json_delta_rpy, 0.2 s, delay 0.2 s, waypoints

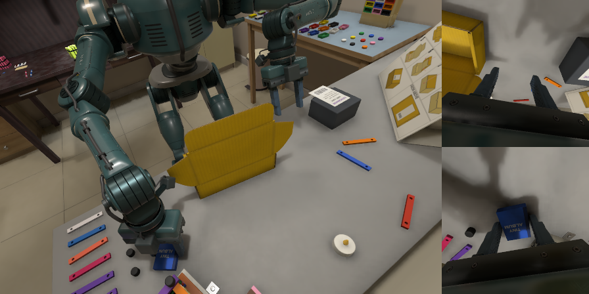R 661 -216 724, 12 -6 -99, 39 92 -1, 53. L 464 209 827, 36 1 -93, -3 100 0, 60. Base. Camera 872 -94 1198, -68 15 -72, 35 93 -14

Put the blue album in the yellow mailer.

{"right": {"position": {"x": 0.4, "y": -0.9, "z": 0.0}, "rotation": {"roll": 0.0, "pitch": -0.3, "yaw": -0.2}, "grip": 0.45}, "left": {"position": {"x": 0.2, "y": -0.1, "z": 0.1}}, "base": {"forward": -0.1, "left": 0.0, "turn_left": 0.0}}
